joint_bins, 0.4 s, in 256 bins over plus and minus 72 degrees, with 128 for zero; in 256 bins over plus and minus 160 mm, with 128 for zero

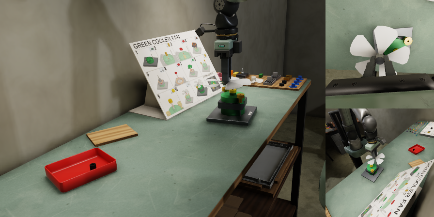R joints 20 13 9 114 -2 54 -18, 461 -93 156, 0 0 -100, 14 -99 0, 20. Torso joints 508. Base. Camera 79 846 404, 53 -78 -33, -84 -54 -7

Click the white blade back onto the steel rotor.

135 132 124 125 128 127 117 0 128 128 128 128
